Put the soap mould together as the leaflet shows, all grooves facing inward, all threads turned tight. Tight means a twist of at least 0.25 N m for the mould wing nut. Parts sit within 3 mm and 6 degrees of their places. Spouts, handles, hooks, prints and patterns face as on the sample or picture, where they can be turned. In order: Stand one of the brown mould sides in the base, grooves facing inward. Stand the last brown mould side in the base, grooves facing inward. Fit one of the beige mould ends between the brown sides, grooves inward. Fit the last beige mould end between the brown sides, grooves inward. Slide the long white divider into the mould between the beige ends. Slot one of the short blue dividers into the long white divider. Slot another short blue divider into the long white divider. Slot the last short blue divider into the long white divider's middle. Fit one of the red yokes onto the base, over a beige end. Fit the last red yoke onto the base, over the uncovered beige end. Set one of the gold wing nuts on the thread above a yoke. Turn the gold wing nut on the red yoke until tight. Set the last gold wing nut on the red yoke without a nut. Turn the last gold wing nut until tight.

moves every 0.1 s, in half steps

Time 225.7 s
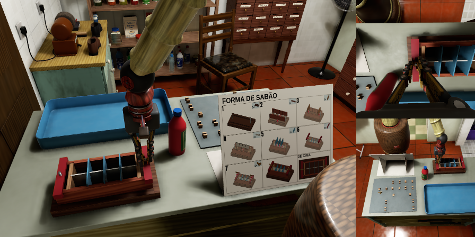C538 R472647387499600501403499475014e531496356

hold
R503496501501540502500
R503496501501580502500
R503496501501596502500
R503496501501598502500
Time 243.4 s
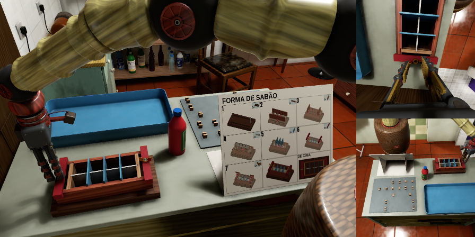C538 R409645371499600500535500406035e503530346

hold
R504500500
R504504500500502500500
R504504500500514500500
R503500501500530500500
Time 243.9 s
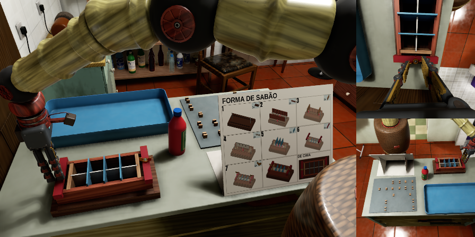C538 R410645371499600500528500404035e503530346

R503500501500538500500
R503500501500538500500
R503500501500538500500
R503500501500538500500
R504500502500538500500
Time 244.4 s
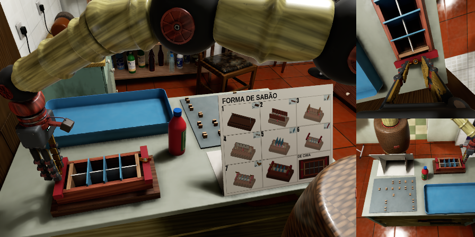C538 R409645372499600500494500400035e502531347

R504500502500538500500
R504500502500538500500
R504500502500538500500
R504500502500538500500
R504500502500538500500
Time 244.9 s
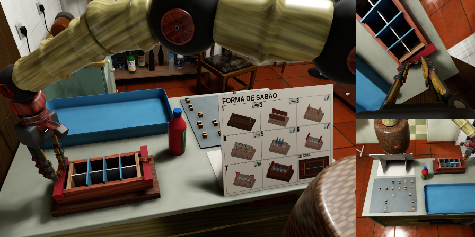C538 R410645373500600500461499408035e502532347

R506500501500538500500
R506500501500538500500
R506500501500540500500
R506500501502540499500
R506500501502538499500
